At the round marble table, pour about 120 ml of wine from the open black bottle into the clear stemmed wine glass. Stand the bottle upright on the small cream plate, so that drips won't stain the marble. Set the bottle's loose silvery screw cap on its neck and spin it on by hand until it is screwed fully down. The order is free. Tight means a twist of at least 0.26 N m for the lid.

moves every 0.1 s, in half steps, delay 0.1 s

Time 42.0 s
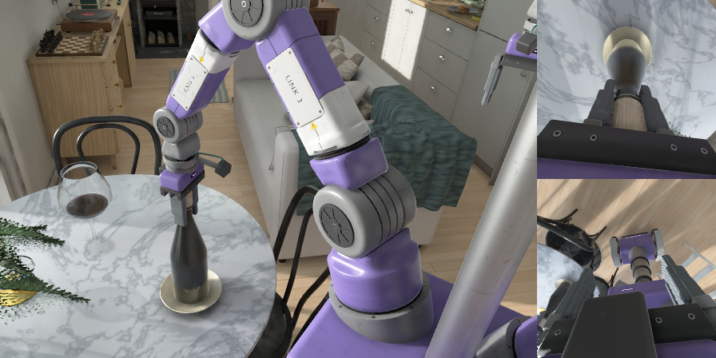C534 R618581438500600500583500444094e618524363 L459649433500600501454500411033e497532408

L501524502500596500500
L501524502500598500500
L501524502500598500500
L501524502500598500500
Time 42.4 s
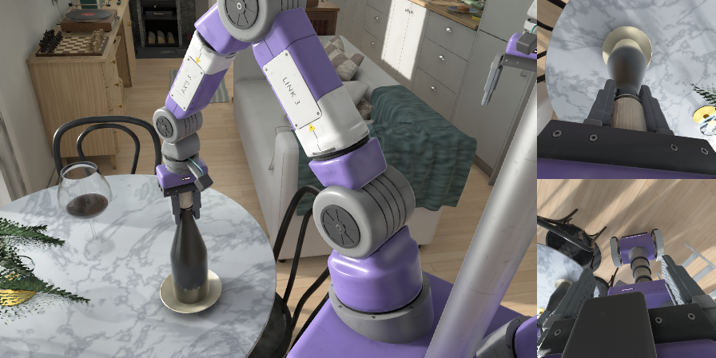C534 R618581438500600500583500444094e618524363 L459649433500600501407500463033e495532406

L501524502500598500500
L501524502500598500500
L501524502500592500500
L501524502500584500500
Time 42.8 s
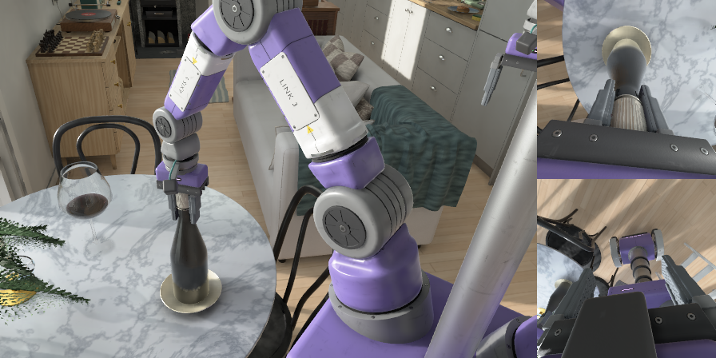C534 R618581438500600500583500444094e618524363 L458649433500600500406500533033e494532405

L501526502500574500500
L501526502500564500500
L501526502500550500500
L501524502500534500500
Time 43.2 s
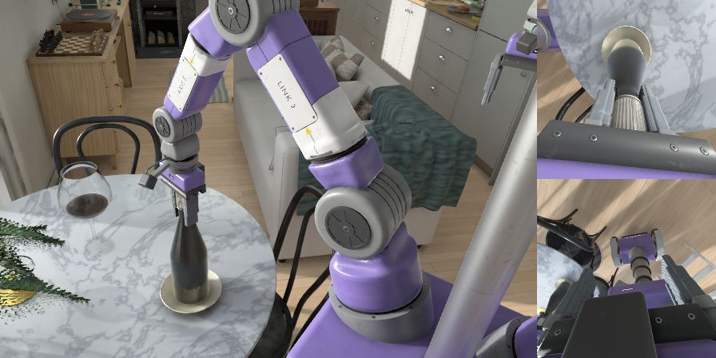C534 R618581438500600500583500444094e618524363 L458650433500600500435500576033e493532403

L502526499500524500500
L502526499500522500500
L502526499500522500500
L500526500500522500500
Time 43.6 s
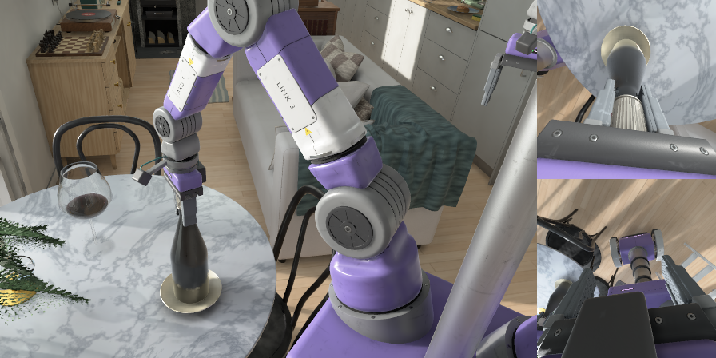C534 R618581438500600500583500444094e618524363 L458650433500600501450500587033e493532403

L500526500500522500500
L500526500500522500500
L501526497500522500500
L499526498500522500500
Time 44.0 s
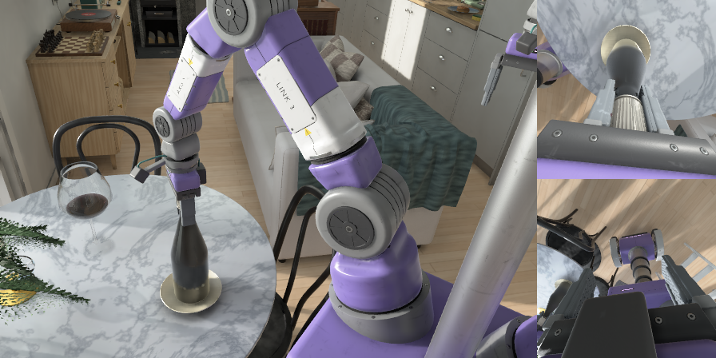C534 R618581438500600500583500444094e618524363 L459650433500600501462500593033e492532403

L499528498500520500500
L500526500500520500500
L500526500501530502500
L500526500501544502500
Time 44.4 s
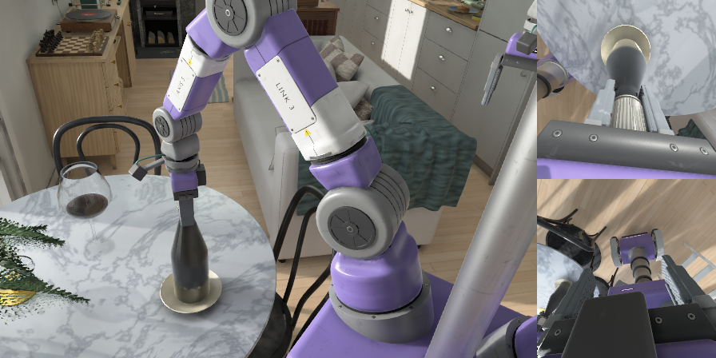C534 R618581438500600500583500444094e618524363 L459650433501600501474500596033e492532402

L499526498500542500500
L499526498500528500500
L499526498501516502500
L500526500501514502500
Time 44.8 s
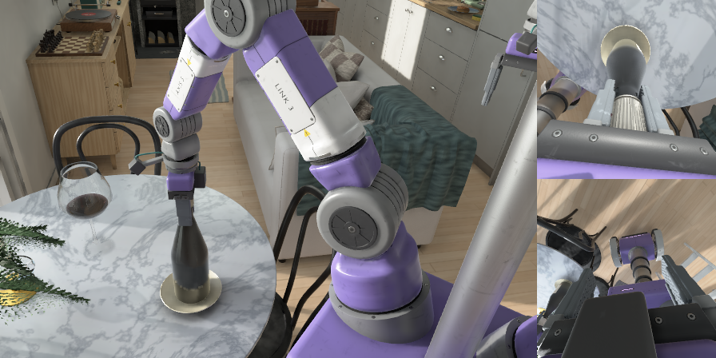C534 R618581438500600500583500444094e618524363 L459650433501600501497499600033e492532402

L497502503500498500500
hold
L496504502500498500500
hold
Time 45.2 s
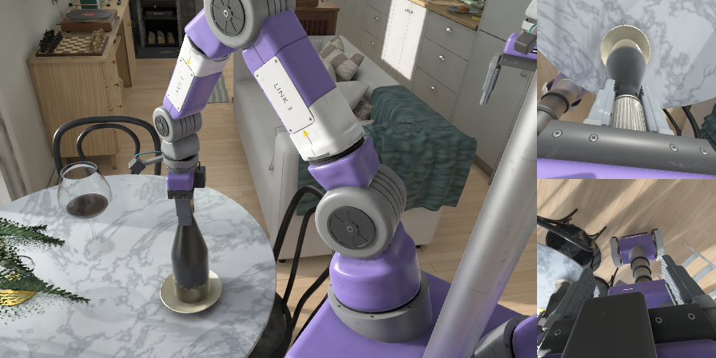C534 R617581438500600500583500444094e618524363 L459649434501600500498500600033e492532402

hold
hold
L498502501500500500500
hold
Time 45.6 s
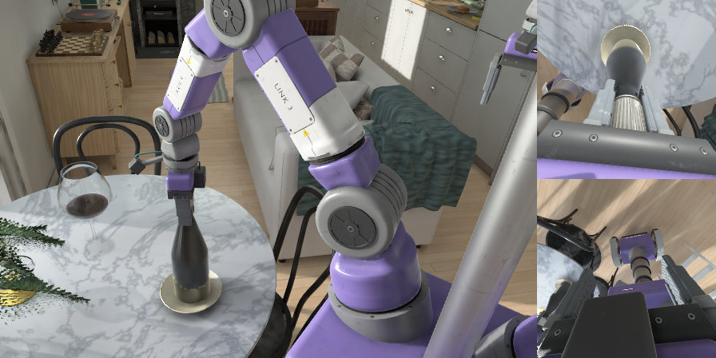C534 R618581438500600500583500444094e618524363 L459650433501600500498500600033e492532402

hold
hold
L500500500
hold
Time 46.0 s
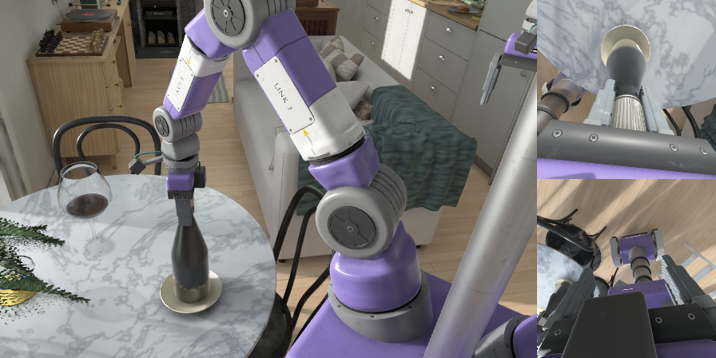C534 R618581438500600500583500444094e618524363 L459650433501600500498500600033e492532402

hold
hold
L498500501500500500537
L498502501
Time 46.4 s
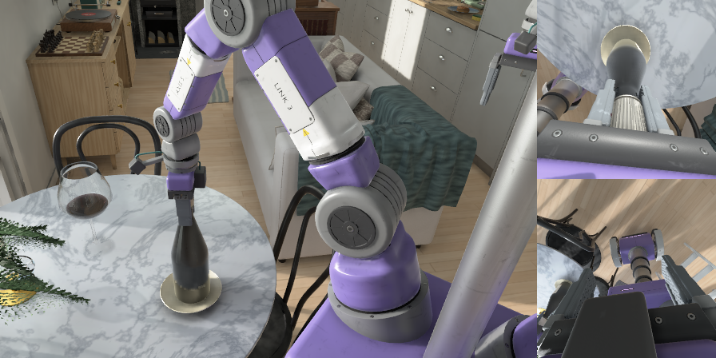C534 R618581438500600500583500444094e618524363 L459650433501600500498500600033e492532402

L498502501
L498502501500502500500
hold
hold
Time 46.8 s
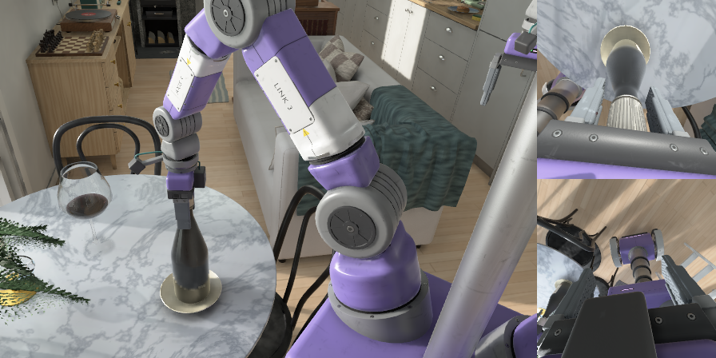C534 R618581438500600500583500444094e618524363 L459649433501600500498500600065e492532402

hold
hold
hold
L498496501
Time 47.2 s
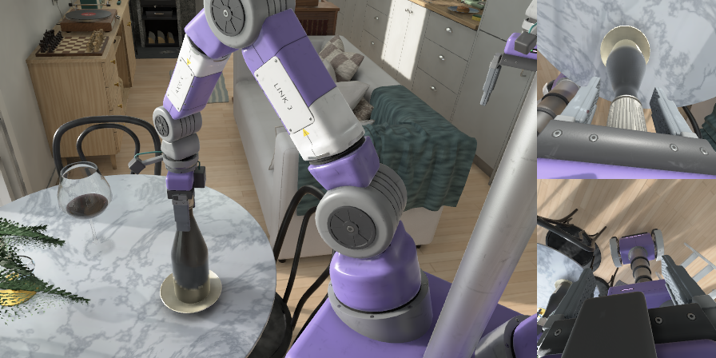C534 R618581438500600500583500444094e618524363 L458649433501600500499500600070e492532402

L498486501
L500466500
L502444499
L502422499
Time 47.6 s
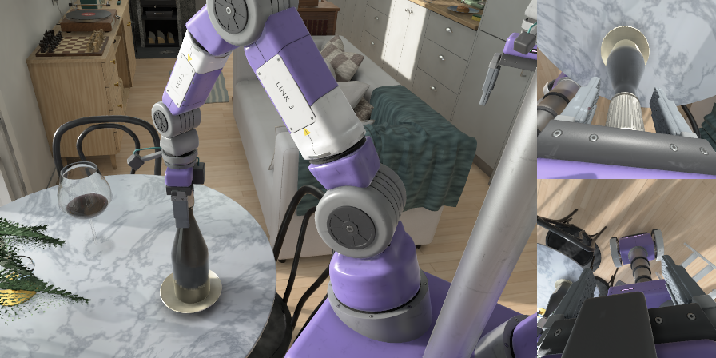C534 R617581438500600500583500444094e618524363 L458644434501600500498500600070e496528400

L500406500
L509402507
L526406515
L539424521
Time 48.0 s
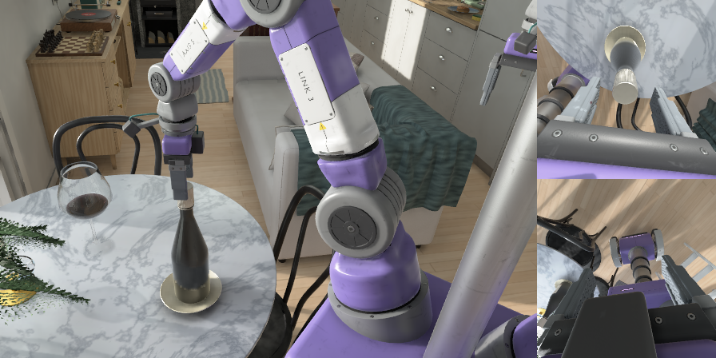C534 R618581438500600500583500444094e618524363 L459627434500600501498499600070e505523396

L547444524
L539466521
L525480513
L512490508
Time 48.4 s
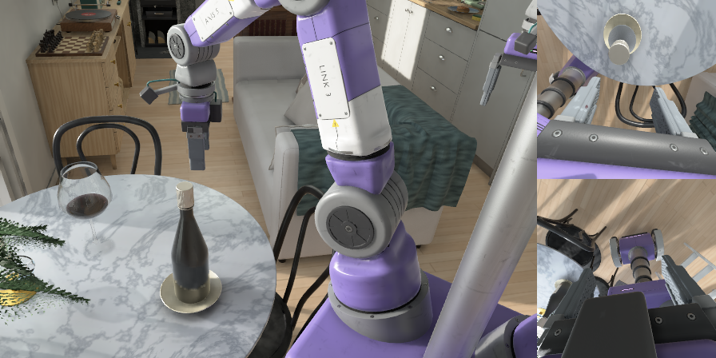C534 R618581438500600500583500444094e618524363 L468614438500600501498500600070e514519392

L503496503
hold
hold
hold
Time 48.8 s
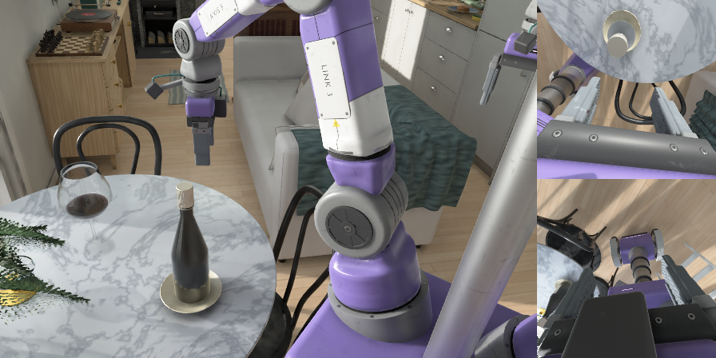C534 R618581438500600500583500444094e618524363 L469612439501600500499500600070e515518391

hold
hold
hold
hold
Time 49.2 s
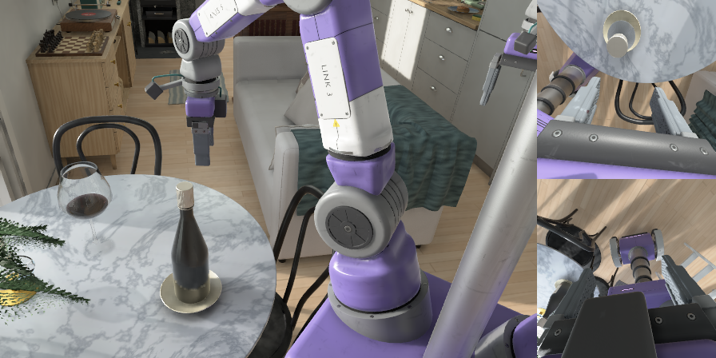C534 R618581438500600500583500444094e618524363 L469612439501600500499500600070e515518391

hold
hold
hold
hold
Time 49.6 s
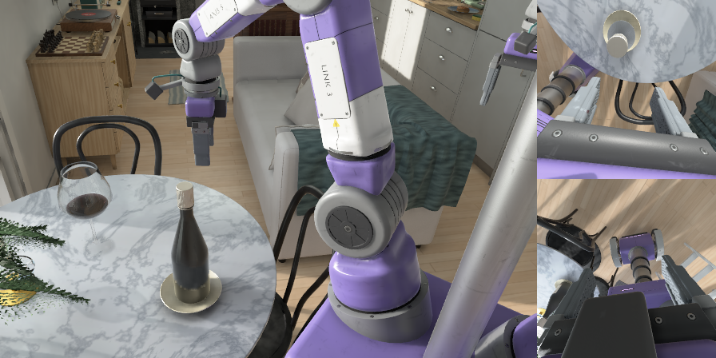C534 R618581438500600500583500444094e618524363 L469612439501600500499500600070e515518391

hold
hold
hold
hold
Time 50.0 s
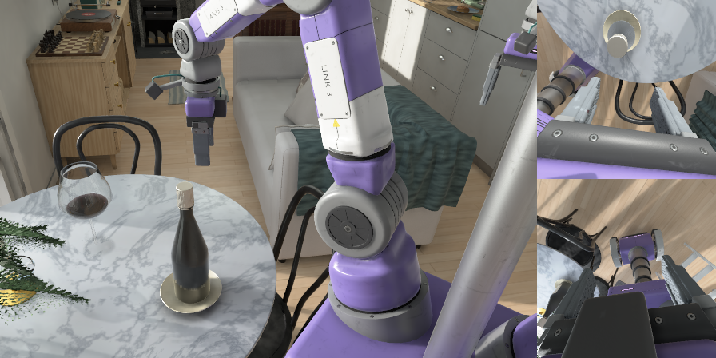C534 R618581438500600500583500444094e618524363 L469612439501600500499500600070e515518391

done
